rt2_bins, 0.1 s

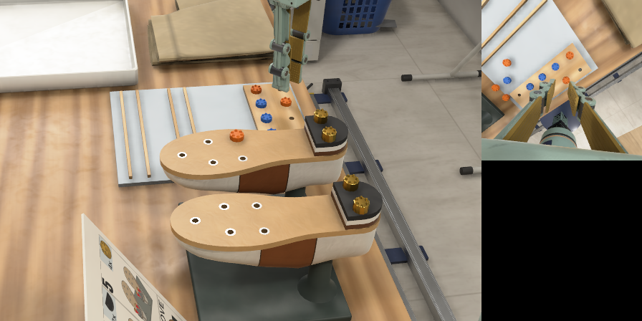R 458 -416 952, 0 6 -100, -72 -69 -4, 33. Base. Camera 818 810 1737, -17 -77 -62, -98 18 5

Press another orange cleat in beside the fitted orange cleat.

0 127 127 125 127 128 128 208 128 128 128
